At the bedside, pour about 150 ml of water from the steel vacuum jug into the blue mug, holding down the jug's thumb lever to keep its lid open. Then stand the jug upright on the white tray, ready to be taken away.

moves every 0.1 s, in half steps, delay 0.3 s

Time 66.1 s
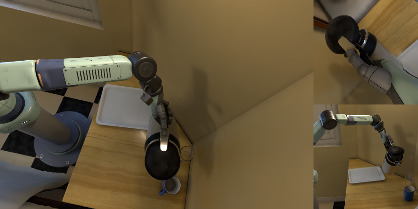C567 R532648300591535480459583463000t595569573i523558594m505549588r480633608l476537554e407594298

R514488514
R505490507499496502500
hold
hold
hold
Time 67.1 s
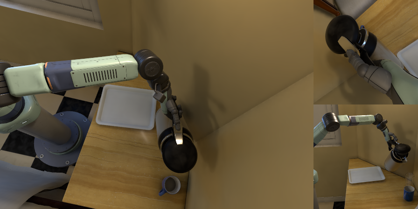C567 R539646306594534491465585460000t595569573i523558595m505549588r480634607l476537554e410597298

R501512453517496501500
R501514450520496500500
R501516450520496500500
R501518450520496500500
R500520452520498503500
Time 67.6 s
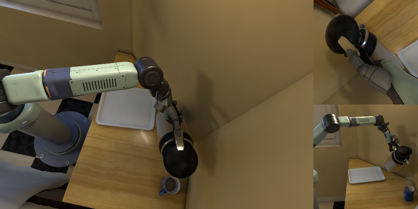C567 R540649301594534495467587464000t596568573i523558595m505549588r481634607l476537554e409598293

R497520452523498503500
R496522453523500503500
R495520455524500501500t477519501r504497503
R495516458523500503500t478519500r506496504
R496510456526500503500r508496504
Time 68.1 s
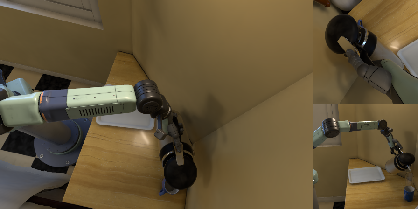C567 R541655289594533503468592479000t596568573i523559595m505550588r482636606l476537554e407605281

R496504456526500503500t478519500r510496504
R495498458526500503500t477519500r510496504
R495494461526500503500r510495503
R496492463526500503500
R496494469523500503500
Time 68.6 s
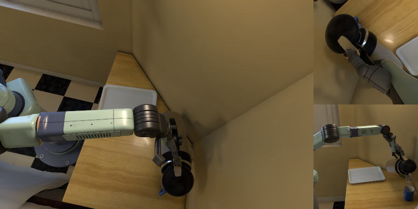C567 R540659280595532508469595494000t597568571i523558595m505550588r483634609l476537554e405611272

R496494479
R497494488
R497492495508500503500
R497492500510500503500
hold
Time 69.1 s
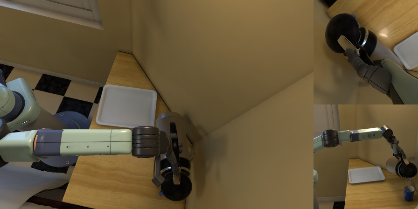C567 R540659273595530511469595505000t598567570i523558595m505550589r487631610l476537554e405616268

R497494500510500503500
R497494500
hold
hold
hold
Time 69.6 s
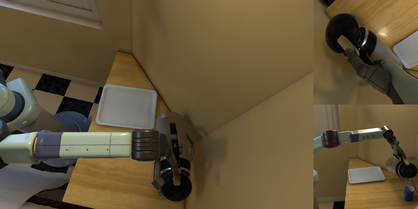C567 R540659273595530512469595507000t598567570i523558595m505550589r487631610l476537554e405617268

R497492500510500503500
hold
hold
R497494500
hold
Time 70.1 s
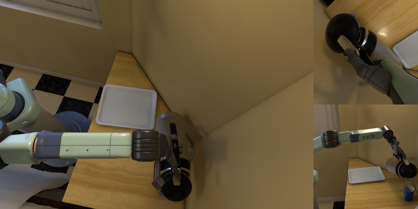C567 R540659273595530513469595507000t598567570i523558595m505550589r487631610l476537554e405617267

hold
hold
hold
hold
hold
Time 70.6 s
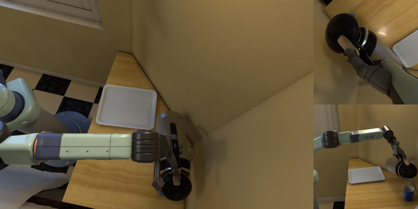C567 R540659273595530513469595508000t598567570i523558595m505550589r487631610l476537554e405617267

hold
hold
hold
hold
hold
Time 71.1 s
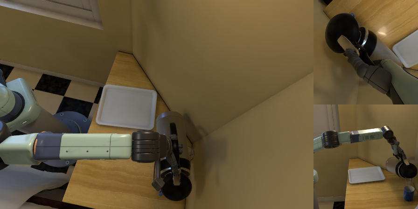C567 R540659273595530513469595508000t598567570i523558595m505550589r487631610l476537554e405617267

hold
hold
hold
hold
hold
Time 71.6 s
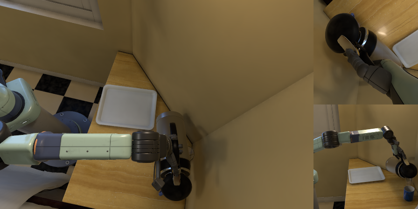C567 R540659273595530513469595508000t598567570i523558595m505550589r487631610l476537554e405617267

hold
hold
hold
hold
hold
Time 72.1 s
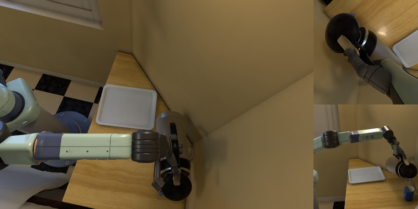C567 R540659273595530513469595508000t598567570i523558595m505550589r487631610l476537554e405617267

hold
hold
hold
hold
hold
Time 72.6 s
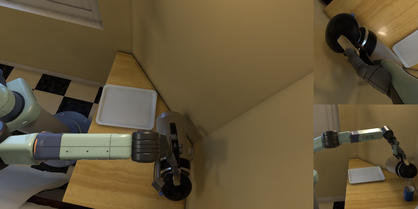C567 R540659273595530513469595508000t598567570i523558595m505550589r487631610l476537554e405617267

R501496493510500503500
R502498484513500503500
R503498477518500504500
R499496476520500503500
R496496476520500503500
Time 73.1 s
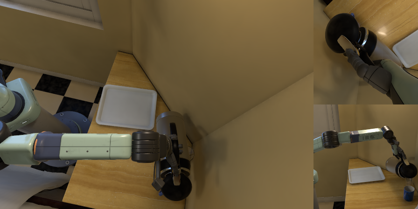C567 R541659272595530513469595509000t598567570i523558595m505550589r487631610l476537554e405618267

R496498479520500503500
R496494482518500504500
R497492485516500502500
R496490489516502502500
R496492492r494504497
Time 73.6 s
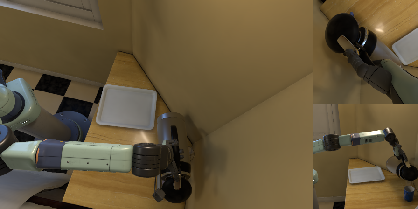C567 R541660268595529515469594516000t598567570i523558595m505550589r488631610l476537554e406622265

R498492493515500504500r490509493
R498492493r490509493
R497492495512500504500r490507493
hold
R495492496512502504500r500499501
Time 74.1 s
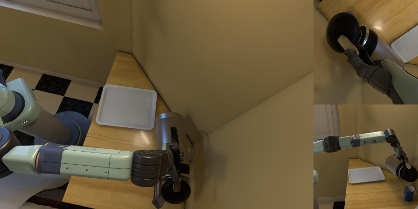C567 R541659265595527517469593521000t598567571i523558595m505550589r484634608l476537554e406625265

R497492498512500504500
R497492498
R497492498512500504500
hold
hold
